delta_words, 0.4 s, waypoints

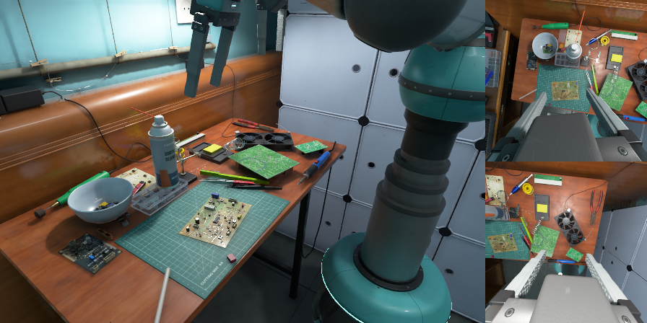R 74 100 803, 0 100 0, 58 0 82, 80. L -65 120 503, -26 96 6, 35 4 93, 80. Camera 390, 0 47 88, 100 0 0

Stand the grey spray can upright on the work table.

R right 0 L left 55 up 19 away 46 tipaway 5 ccw 9 tipleft 13
